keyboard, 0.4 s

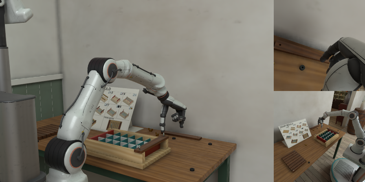R 191 469 1613, 0 100 -1, 84 0 55, 77, tips 21 0 176, 21 133 178, 9 62 105, -14 57 94, -31 55 85. Base. Camera 558, 0 16 99, 100 2 0

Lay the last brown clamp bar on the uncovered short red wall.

> d16 f23 w58 q15 x1
